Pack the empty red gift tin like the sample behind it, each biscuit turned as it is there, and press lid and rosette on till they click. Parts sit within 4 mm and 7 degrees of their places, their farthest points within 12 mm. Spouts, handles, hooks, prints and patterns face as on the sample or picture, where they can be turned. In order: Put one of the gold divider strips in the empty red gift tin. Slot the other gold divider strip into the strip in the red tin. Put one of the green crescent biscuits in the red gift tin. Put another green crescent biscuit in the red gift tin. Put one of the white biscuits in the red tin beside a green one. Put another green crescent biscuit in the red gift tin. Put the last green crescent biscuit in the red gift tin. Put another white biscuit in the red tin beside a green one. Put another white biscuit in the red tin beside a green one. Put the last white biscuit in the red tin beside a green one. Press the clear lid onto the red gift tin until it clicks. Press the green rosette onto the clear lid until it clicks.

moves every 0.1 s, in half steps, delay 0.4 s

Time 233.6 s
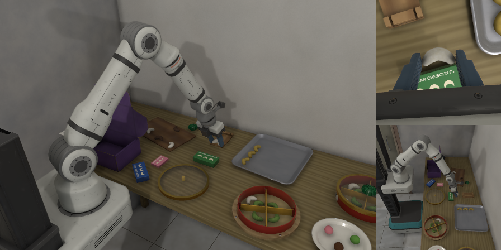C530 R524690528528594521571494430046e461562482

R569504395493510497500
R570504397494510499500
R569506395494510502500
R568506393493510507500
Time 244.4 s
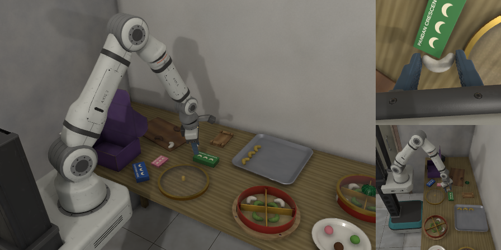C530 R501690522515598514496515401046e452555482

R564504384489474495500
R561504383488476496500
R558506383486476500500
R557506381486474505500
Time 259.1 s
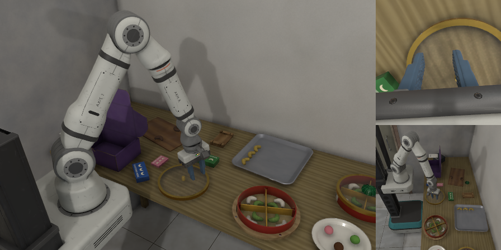C530 R494693487507600503417507444035e454551468

hold
R502500499
hold
hold
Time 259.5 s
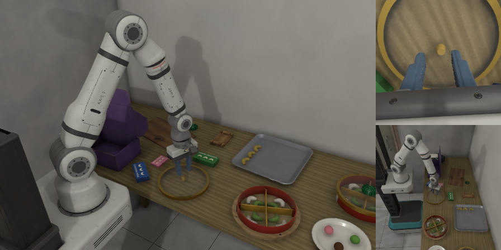C530 R485695493500600500417500444035e452551472

R499512498
R499526496
R499532496
R499528498
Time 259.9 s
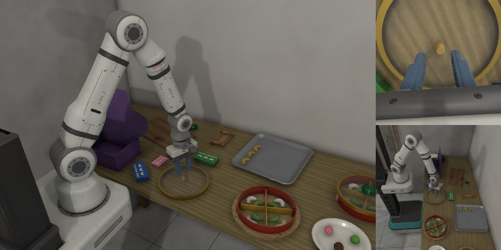C530 R485695493500600500417500444035e453551472

R500524500
R500522500
R500514500
hold
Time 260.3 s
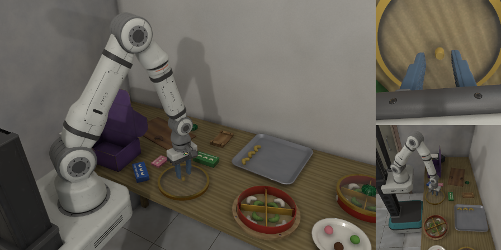C530 R485700492500600500417500444035e456554474

hold
R500500500500500500494
hold
hold
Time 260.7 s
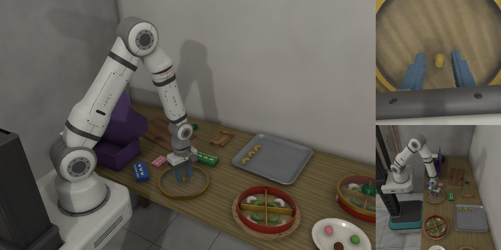C530 R484704493500600500417500444035e459557476

R500500500500500500494
R500500500500500500494
R500500500500500500494
R500498500500500500494
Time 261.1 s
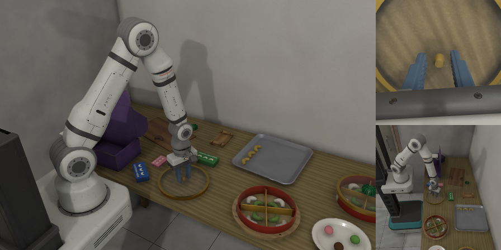C530 R484704493500600500417500444029e459557476

R500498500500500500494
R500500500500500500494
R500500500500500500495
hold
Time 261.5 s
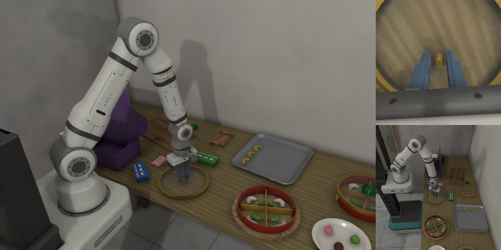C530 R484704493500600500417500444017e459557476

R500500500500500500496
R500500500500500500504
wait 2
R500478500
R502454499
R508438494502500496500
R520438486505500489500
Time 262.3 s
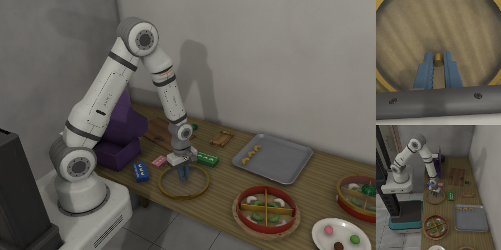C530 R484704493500600500417500444013e459557476

R545444474508500483500
R568450461510500476500
R592462447509500474500
R604472436504500478500
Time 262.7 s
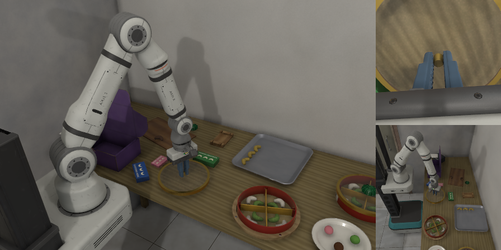C530 R486695492502600501417502444013e451550470

R610484430498500487500
R610490427495500493500
R609496428495502496500
R609500428495502496500
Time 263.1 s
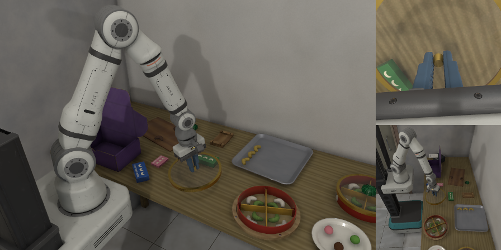C530 R498686485516598507419517444013e448546462

R609504428494500499500
R606506428494500502500
R601508431494500509500
R591510438496500515500
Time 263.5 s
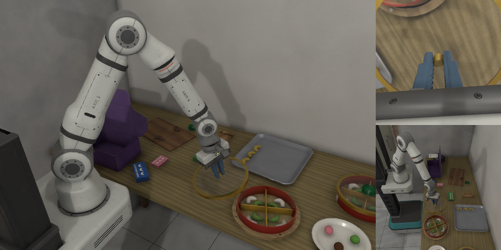C530 R523684468522597506420522445013e459551453

R573512450497500517500
R550512463498500511500
R524506481499500506500
hold
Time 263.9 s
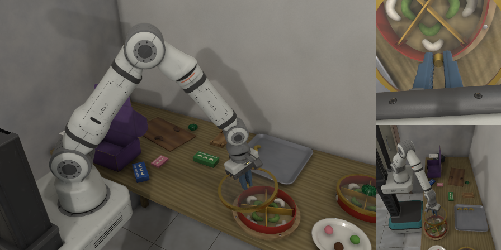C530 R542685456520598502419518444013e469557448

R500500500
hold
hold
R503510501
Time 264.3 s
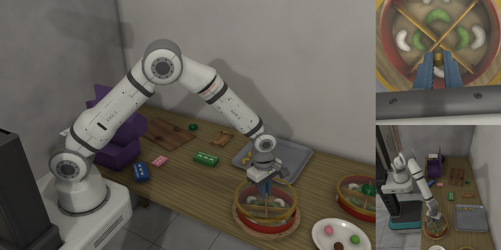C530 R554687447511599501418509444013e479566445

R504522499
R504526499
R506522501498500501500
R507514500499500503500
R507512500500500507500
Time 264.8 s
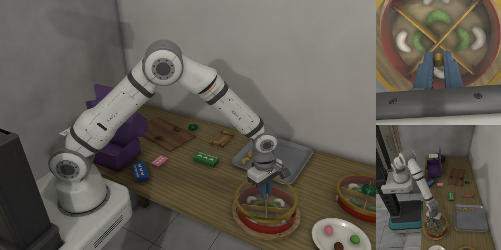C530 R554689447511599501418509444013e480567445

R504512499500500510500
R503512501500500510500
R503510501500500507500
R502512499500500507500
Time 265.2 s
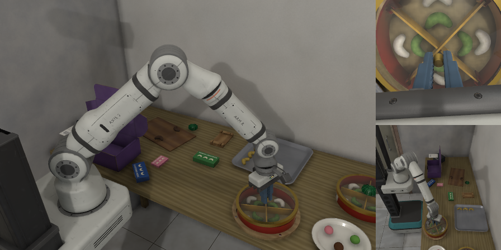C530 R555693447509600500418508444013e483571445

R500512500
R501514502
R500518500
R500524500
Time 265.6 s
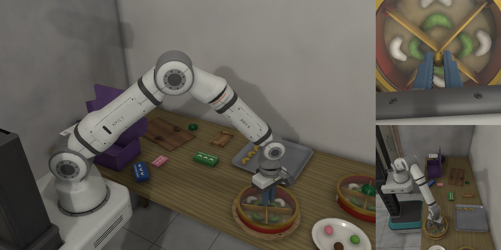C530 R556695447502600500417502444013e485574445

R500532500
R500536500
R500538500
R500536500
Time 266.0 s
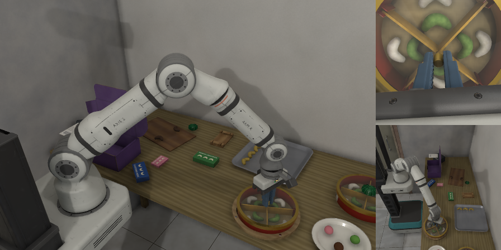C530 R556696447500600500417500444013e487575445

hold
hold
R500526500
R500518500
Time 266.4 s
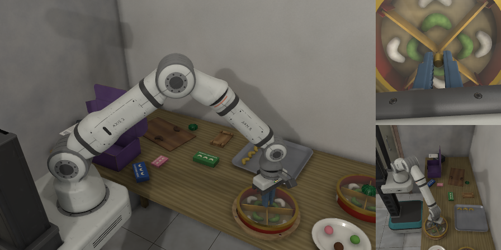C530 R556696447501600500417501444013e487576445

R500508500
R500502500
R500496500
R500492500
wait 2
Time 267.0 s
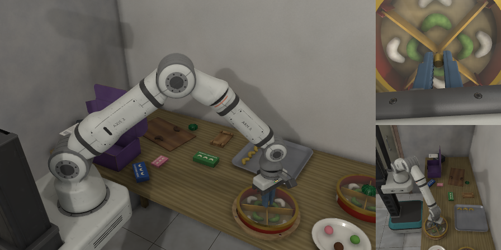C530 R556696447501600500417500444013e487575445

hold
R500500500
R500504500500500500513
hold
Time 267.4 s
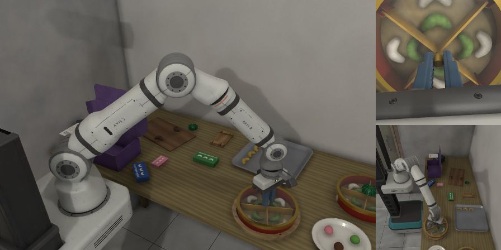C530 R556696447500600500417500444013e486575445

hold
hold
hold
hold
R498496501
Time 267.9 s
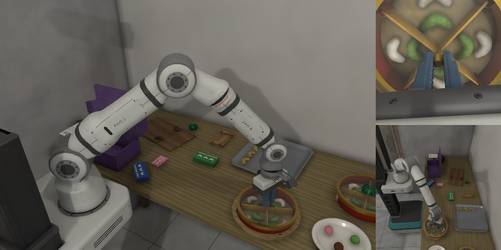C530 R556696447500600500417500444019e486575445

R498476501
R498454501
R495448511501500497500
R491458526500500490500
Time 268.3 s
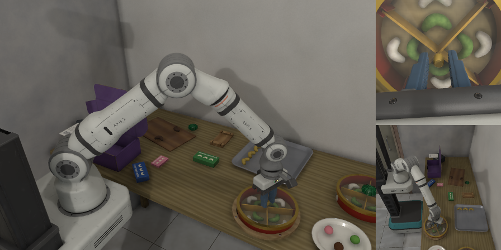C530 R556696448500600500417500444026e486575445

R483472553502502482500
R475478577504502473500
R467486600507502471500
R463492612510502472533
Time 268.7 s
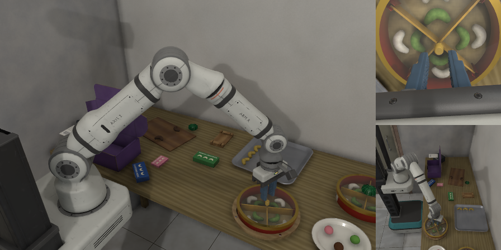C530 R555687450503600500417503444026e481569446

R461496616512502475500
R459498617512502482500
R455502618512500489500
R455504618512500497500
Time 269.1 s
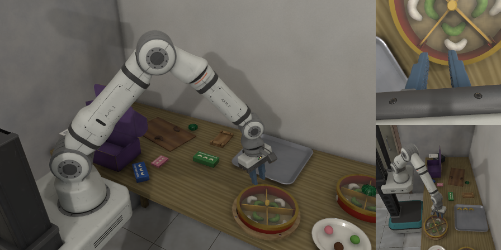C530 R549684469523597504419522446027e471560455

R454506616510500500500
R454506616509500503500
R452510618509500506500
R452510618509500506500
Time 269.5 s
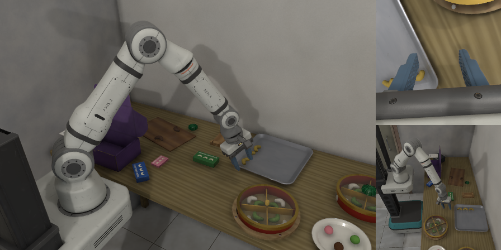C530 R540684494532594512421533448059e465557465

R452510618509500506500
R452510618508500504500
R454510616508500504500
R452512615509500506500
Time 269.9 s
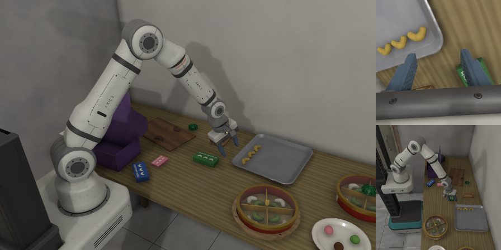C530 R530686518529594518420534451059e462559476

R452512615509500506500
R452512615506500505500
R451514616501500509500
R450516614497500514500
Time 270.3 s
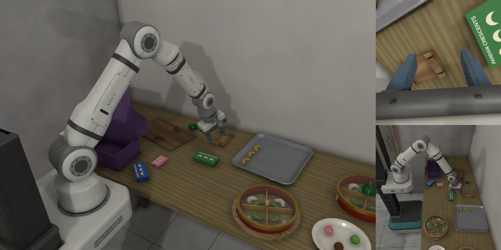C530 R520688542526594522418534453059e458563488

R449518610491500518500
R450520607483502521500
R451522601479502522500
R455522594476502521500
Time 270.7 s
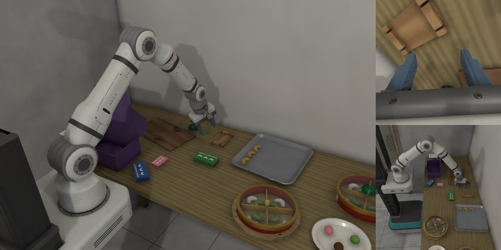C530 R511691563521595524417530454059e456568498

R463520574478500517500
R473516550483500511500
R485508525492500506500
hold
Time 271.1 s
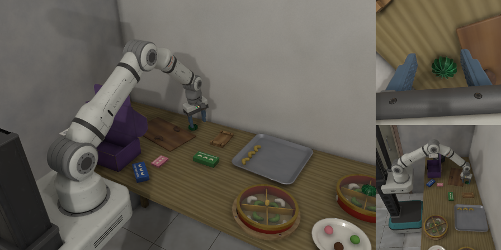C530 R500696588505600508413509452059e454588516

hold
hold
R502514499500500500495
R503526498
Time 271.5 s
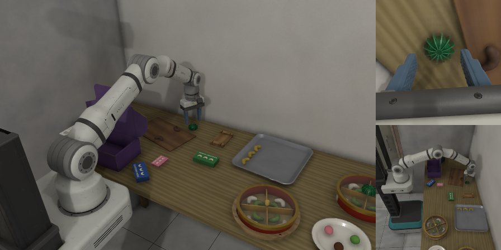C530 R496698594500600500412500452059e454598522

R502532499500498500500
R499530498
R499528498
R500526500
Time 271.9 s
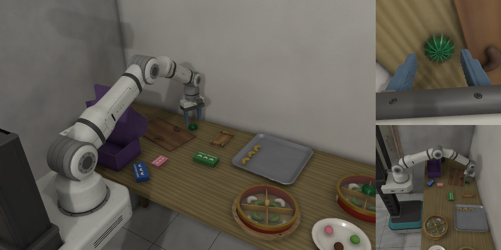C530 R497701594500600500412500452054e454600523

R500516500
hold
hold
R500498500500500500494
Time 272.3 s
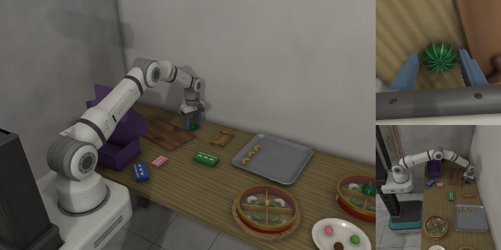C530 R497707594500600500413500451054e455603524

hold
R500500500500500500494
R500500500500500500494
R500500500500500500494
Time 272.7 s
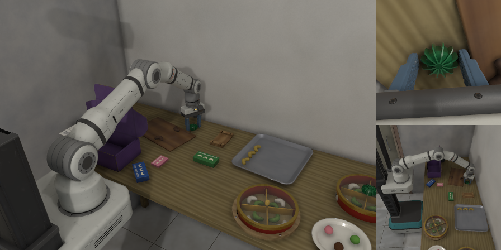C530 R497707594500600500413500451050e455604524

R499498498500500500494
R499498498500500500494
R500498500500500500494
hold
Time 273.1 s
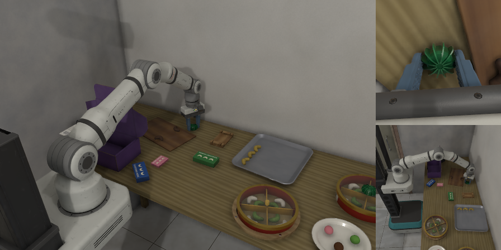C530 R497708594500600500413500451038e455604524

R500500500500500500494
hold
hold
R502470499
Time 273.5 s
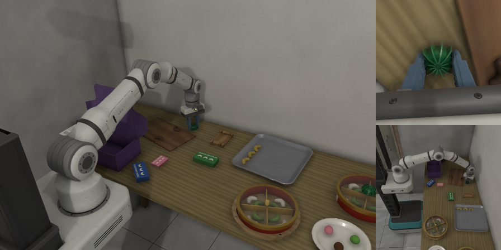C530 R497707594500600500413500451033e455604524

R502442496502500499500
R507430486508500494500
R516440470515500490500
R531448443521500485500
R542456416525498480500
R550466396524498479500
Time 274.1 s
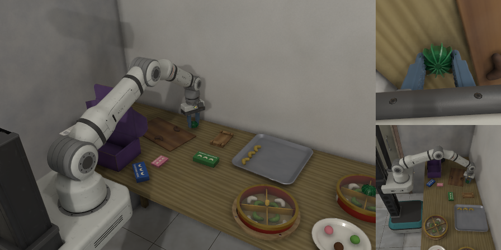C530 R497700594501600501413501451033e454596521

R553476386520500479500
R554486381512500482500
R552490377504500485500
R552492377498500489500
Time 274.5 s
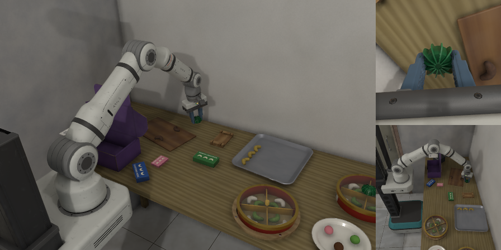C530 R503691583510598515414516452033e453580511

R552494377494500492500
R551498376493500493500
R551498376491500494500
R551498376489500495500
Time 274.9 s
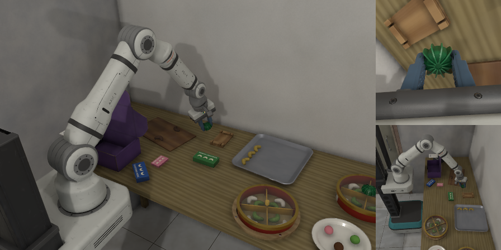C530 R515687556524594525418533454033e456564492

R551500376489500495500
R550500374492500496500
R551500373492500496500
R552502375489500495500
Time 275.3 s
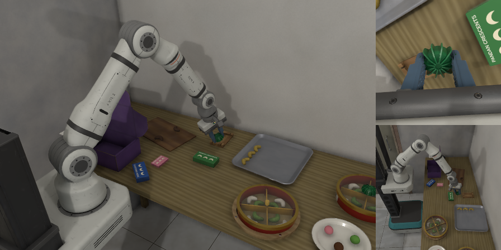C530 R524686533528594522419535452033e459561483

R551504376488500496500
R548506375488500501500
R547506374488500508500
R547506374487500516500
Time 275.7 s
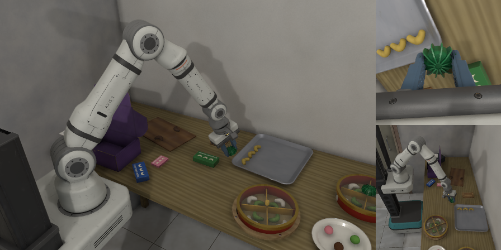C530 R536686504531594515421534449033e465558468

R544508376487498523500
R540510381489498530500
R535510389490498531500
R528508410495498528500
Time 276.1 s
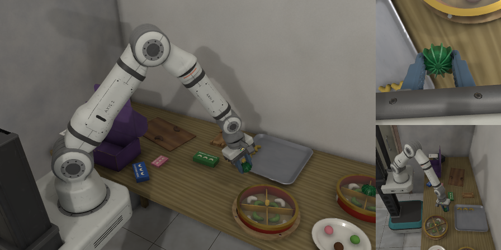C530 R544687481529595509421530447033e470560460

R519508436497500521500
R509504467498500511500
R502502489
hold
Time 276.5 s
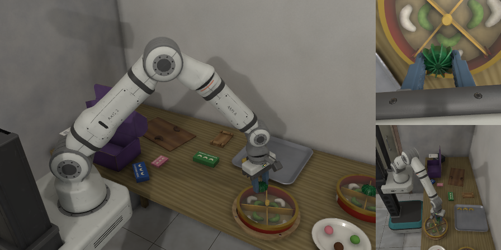C530 R553689456510599502417509444033e479567449

hold
hold
hold
R501500502
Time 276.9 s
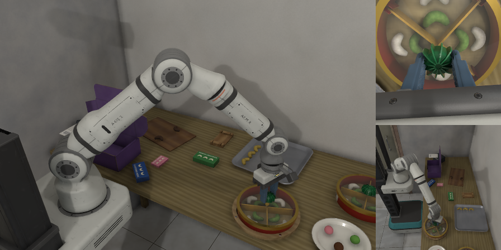C530 R555690447500600500417500444033e484572445

R501500502
R501500502
hold
hold
R500510500
